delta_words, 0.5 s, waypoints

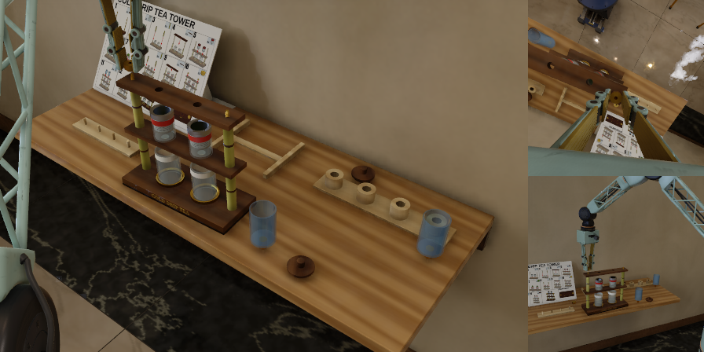R -300 627 1193, 0 100 -1, -95 0 32, 29. Base. Camera 957, 0 63 78, 100 0 0

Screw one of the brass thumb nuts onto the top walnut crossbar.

R down 5 tipaway 1 close 11 B499500500
